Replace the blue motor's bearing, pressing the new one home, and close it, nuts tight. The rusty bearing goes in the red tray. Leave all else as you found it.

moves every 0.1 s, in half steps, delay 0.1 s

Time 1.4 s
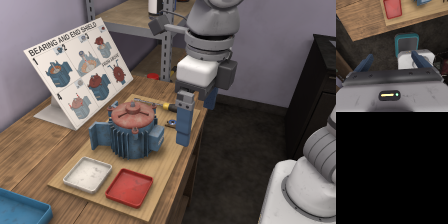C535 R513568344499600500546501589110e603507369

hold
R496502507
R490506517499500498475
R479514535
R465522558
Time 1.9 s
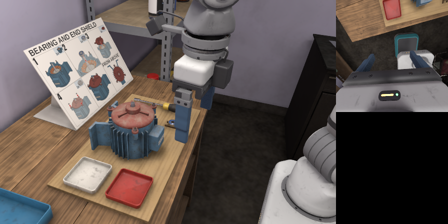C535 R512569346500600500546500589097e602507369

R454528578
R445534591
R443538598
R441538600
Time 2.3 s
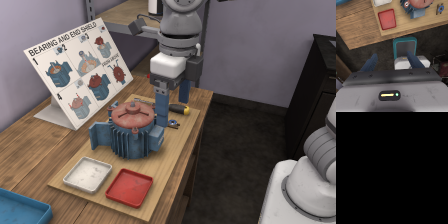C535 R502575363500600499546501589085e595507369

R441536598
R441538598
R439538599
R439538601
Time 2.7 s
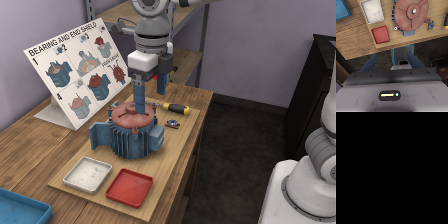C535 R490583383500600499546500589085e582510372

R443536593
R449534583
R460526563
R475516543
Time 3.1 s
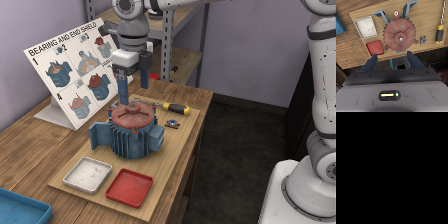C535 R479590402500600499546500589085e568515379

R488508522
hold
hold
hold
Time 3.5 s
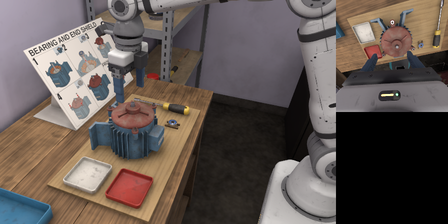C535 R476592406500600500546500589085e563517381

hold
R500500500
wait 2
R502502491500512500460
R504506484500530500460
R506510477500560500460
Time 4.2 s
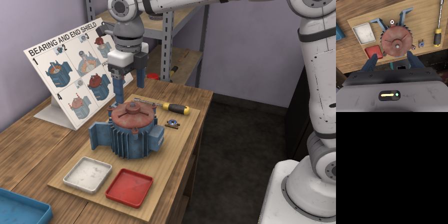C535 R476593405500600500551500586085e564517381

R505512476502586499460
R505514474502600499460
R507514473500604500460
R507514475500606500460
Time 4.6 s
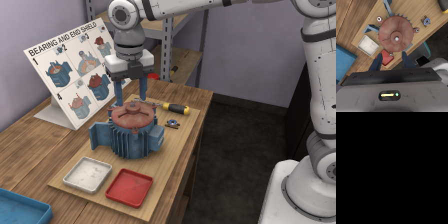C535 R477595400500600500592500540050e565516379

R505516476500604500468
R504518478502604499500
R507520479502604499500
R505522480501598502500
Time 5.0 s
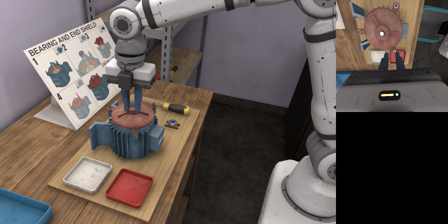C535 R478599395501600500594500467014e565516378

R503524482501584502500
R503522489500556500500
R502520493500526500500
R501512498500508500500
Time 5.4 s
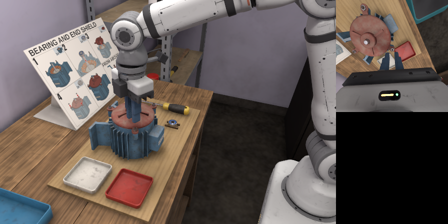C535 R479604392500600500566500425014e565515376

hold
R500500500
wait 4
R500504500
R500510500
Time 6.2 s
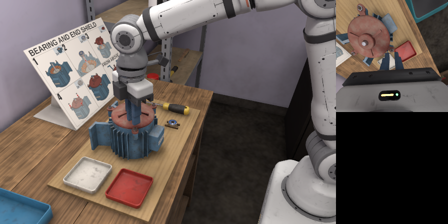C535 R479605392500600500565500424014e565516376

R502522499
R502530499
R502532501
R503526503
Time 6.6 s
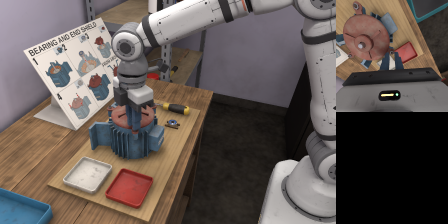C535 R479610392500600500565500424014e564516377

R503516503
R502508501
hold
hold
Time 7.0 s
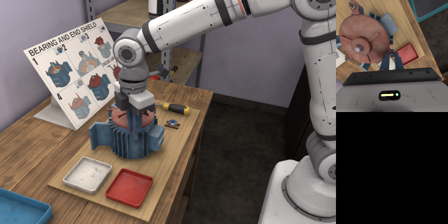C535 R480613392500600500565500424014e563517377

R501500502
R501498502
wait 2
R500498500500500500486
hold
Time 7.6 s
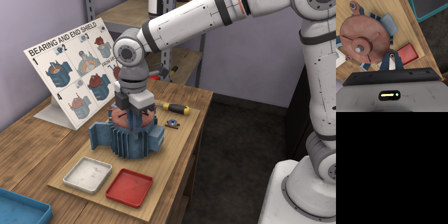C535 R480612392500600500565500424014e563517377

hold
hold
hold
hold
R500498500500472500500
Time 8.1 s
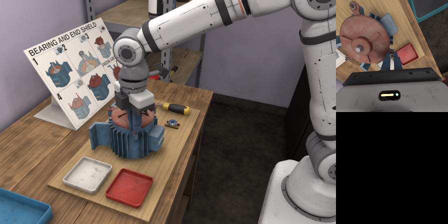C535 R480612392500600500565500424009e563517377

R500498500500438500500
R500498500498408501500
R500498500498390501500
R500498500498380501500
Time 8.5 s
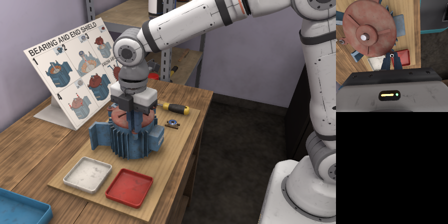C535 R480612392500600500593500463009e563517377

R500498500500378500500
R500498500500378500500
R500498500500378500500
R500498500498378501500
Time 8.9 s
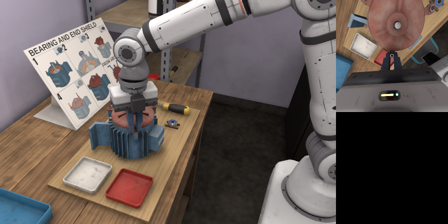C535 R480612392500600500588500548009e563517377

R500498500498378501500
R500498500500378500500
R500498500500378500500
R500498500500378500500
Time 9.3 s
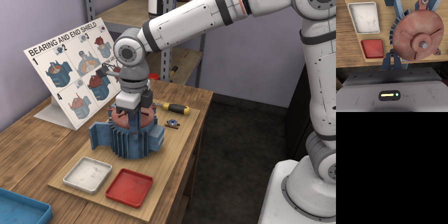C535 R480612392500600500519500598009e563516377

R500498500498378499500
R500498500498378501500
R500498500498378501500
R500498500500378500500
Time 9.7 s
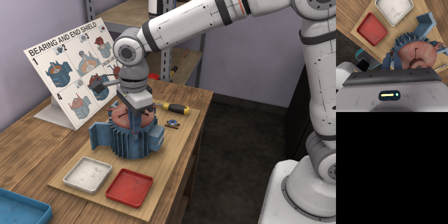C535 R480612392500600500436500577009e563517377

R500498500500378500500
R500498500498378501500
R500498500498378501500
R500498500498378501500
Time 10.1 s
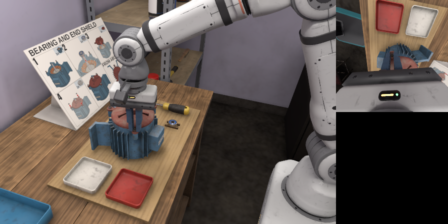C535 R480612392500600500400500500009e563517377

R500498500498378501500
R500498500498378501500
R500498500500384500500
R500498500500412500500
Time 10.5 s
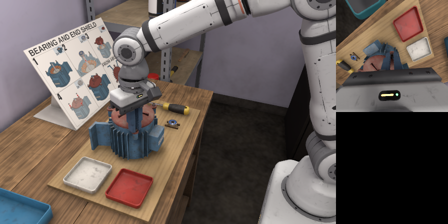C535 R480612392500600500436500423009e563517377

R500500500500446500510
R500500500498474501505
hold
R500500500500500500500
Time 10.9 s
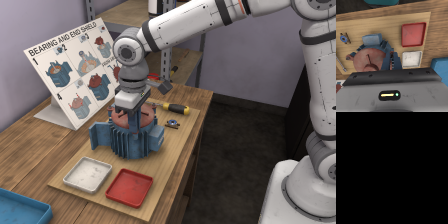C535 R480612392500600500467500406013e563517377

R500498500500506500500
R500498500500530500500
R500500500502560499500
R502500499502590499500
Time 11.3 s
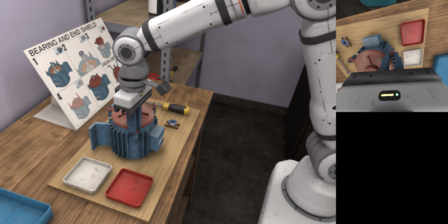C535 R480612392500600500454500411014e563517377

R502500499502610499500
R500500500500620500500
R500500500500622500500
R500500500502622499500
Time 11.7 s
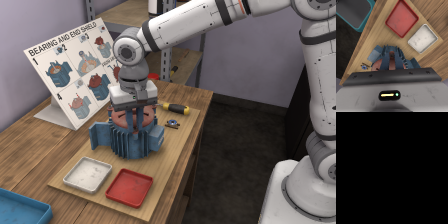C535 R480612392500600500404500471014e563517377

R500500500502622499500
R500500500502622499500
R500500500502622499500
R500500500502622499500
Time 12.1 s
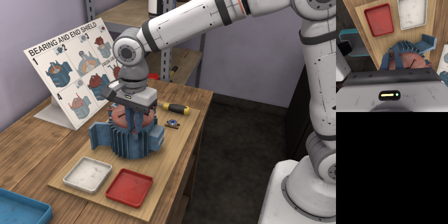C535 R480612392500600500416500555014e563517377

R500500500502622499500
R500500500500622500500
R502498499500622500500
R502498499502622499500
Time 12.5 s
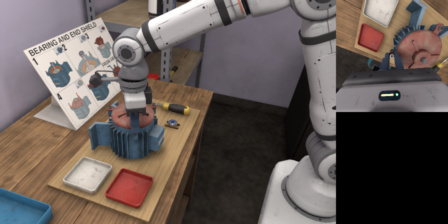C535 R480612392500600500489500599014e563517377

R500500500502622499500
R500500500502622499500
R500500500500622500500
R500500500501622502500
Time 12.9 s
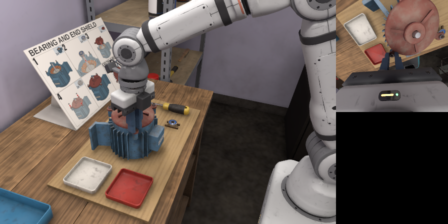C535 R480612392501600500570500572014e563517377

R500500500502622499500
R500500500502622499500
R500500500502622499500
R502500499500622500500
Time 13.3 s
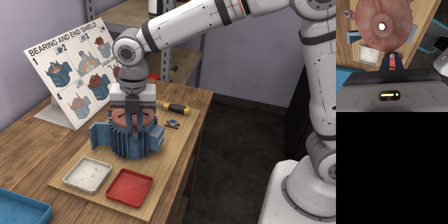C535 R480612392500600500600500492014e563517377

R500498500500616500500
R500500500502586499500
R500500500502552499486
R500500500501524502500
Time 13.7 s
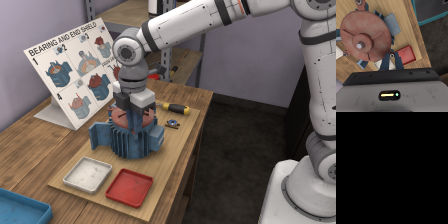C535 R480612392501600500570500429014e563517377

R500498500501510502500
R500498500500502500500
hold
hold
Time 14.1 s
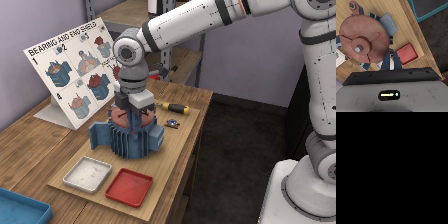C535 R480612392500600500565500424009e563517377

hold
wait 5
R500496500500470500500
R500496500500438500500
R500496500498408501500
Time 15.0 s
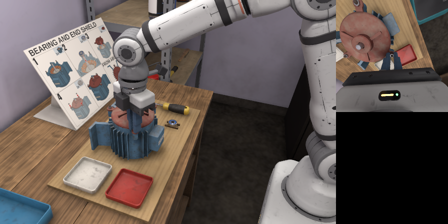C535 R480612392500600500575500434009e563517377

R500496500498390501500
R500496500498382501500
R500496500500380500500
R500496500500378500500
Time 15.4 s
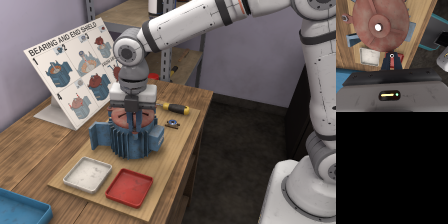C535 R480612392500600500600500506009e563517377

R500496500498378501500
R500496500498378501500
R500496500498378501500
R500496500500378500500
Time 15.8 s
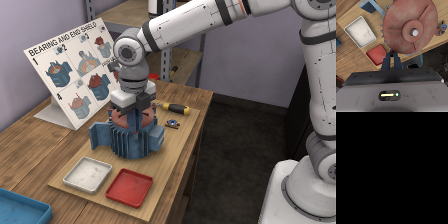C535 R480612392500600500559500581009e563517377

R500496500500378500500
R500496500500378500500
R500496500498378501500
R500496500498378501500
